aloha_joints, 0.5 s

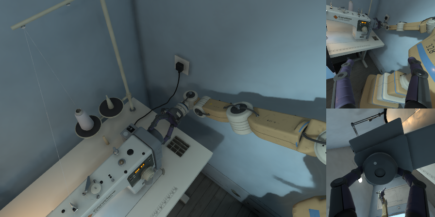R joints 37 49 -53 15 26 91 -73, 473 -511 184, 71 71 0, -28 28 -92, 74, tips 0 -47 146, 0 43 146. L joints 95 61 -91 115 -29 37 -167, 357 111 344, -6 -91 -41, -89 -14 43, 126, tips 0 75 146, 0 -74 147. Torso joints 506. Camera 445 -114 920, -1 -58 -81, -100 8 -4
[1.658, 1.062, -1.596, 2.011, -0.510, 0.640, -2.923, 1.00, 0.000, 0.075, 0.146, 0.000, -0.074, 0.147, 0.646, 0.864, -0.926, 0.260, 0.457, 1.584, -1.280, 0.58, 0.000, -0.047, 0.146, 0.000, 0.043, 0.146, 0.506]

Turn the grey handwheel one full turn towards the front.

[1.657, 1.064, -1.597, 2.012, -0.510, 0.640, -2.925, 1.00, 0.000, 0.075, 0.146, 0.000, -0.074, 0.147, 0.640, 0.860, -0.917, 0.259, 0.472, 1.581, -2.299, 0.47, 0.000, -0.023, 0.143, 0.000, 0.003, 0.135, 0.507]
